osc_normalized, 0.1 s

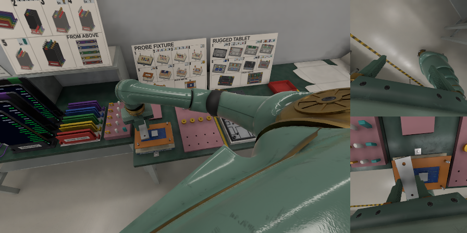R 459 -136 106, 0 -1 -100, -35 -94 1, 33. L 322 471 199, 0 0 -100, 0 -100 0, 110. Base. Head -38 53. Camera 113 -45 625, 47 -37 -80, -62 -79 0

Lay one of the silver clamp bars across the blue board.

[0.006, 0.055, -0.020, 0.002, -0.004, -0.070, 1.00, 0.000, 0.000, 0.000, 0.000, 0.000, 0.000, -1.00, 0.000, 0.000, 0.000, 0.000, 0.000]
